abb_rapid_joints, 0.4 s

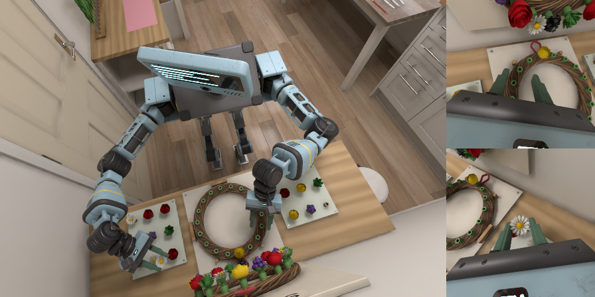R joints 123 44 -59 62 -81 76 -35, 724 -314 107, 45 54 -71, 77 -63 1, 35. L joints 129 21 -71 88 -118 81 45, 676 44 111, 62 -23 -75, -34 -94 0, 48. Torso joints 253. Base. Camera 741 -23 910, -43 0 -90, 19 98 -10
T_ROB_R: MoveAbsJ [122.7,44.5,-59.0,62.4,-80.8,76.2,-34.7], vmax, fine, tool0;
T_ROB_R: g_MoveTo 35.3;
T_ROB_L: MoveAbsJ [128.6,21.2,-70.8,88.2,-118.0,80.7,44.5], vmax, fine, tool0;
T_ROB_L: g_MoveTo 47.7;
Set_torso [252.8];
Set_base [0.0,0.0,0.0];

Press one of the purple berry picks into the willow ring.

T_ROB_R: MoveAbsJ [123.8,37.7,-63.5,70.4,-85.5,69.9,-20.5], vmax, fine, tool0;
T_ROB_R: g_MoveTo 0.0;
T_ROB_L: MoveAbsJ [123.7,39.7,-65.7,99.3,-108.7,74.9,28.9], vmax, fine, tool0;
Set_base [-0.1,-0.1,0.0];
